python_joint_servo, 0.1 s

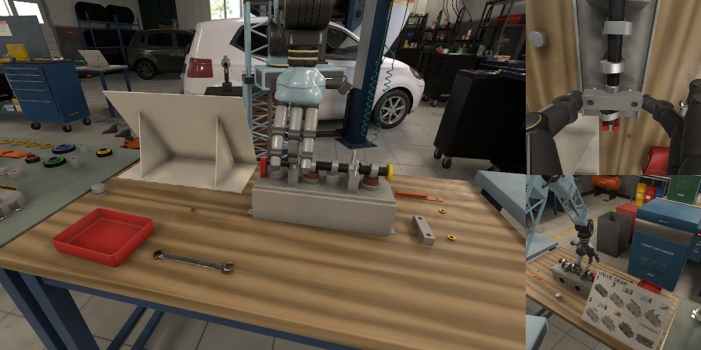R joints 12 35 1 107 -2 38 13, 688 -134 173, 0 -1 -100, 92 -40 1, 75, tips 0 -52 176, 30 108 171, 0 47 178, -30 104 172. Torso joints 578. Base. Camera 1221 -312 394, -87 16 -47, 18 98 0
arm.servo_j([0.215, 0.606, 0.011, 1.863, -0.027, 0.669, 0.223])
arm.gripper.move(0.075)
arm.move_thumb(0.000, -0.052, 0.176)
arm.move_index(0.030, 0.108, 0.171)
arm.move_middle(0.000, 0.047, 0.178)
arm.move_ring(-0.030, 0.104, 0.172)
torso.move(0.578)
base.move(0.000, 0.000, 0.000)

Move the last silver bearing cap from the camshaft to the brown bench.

arm.servo_j([0.214, 0.589, 0.011, 1.862, -0.026, 0.688, 0.223])
arm.gripper.move(0.060)
arm.move_thumb(0.000, -0.028, 0.172)
arm.move_index(0.030, 0.109, 0.170)
arm.move_middle(0.000, 0.014, 0.171)
arm.move_ring(-0.030, 0.096, 0.175)
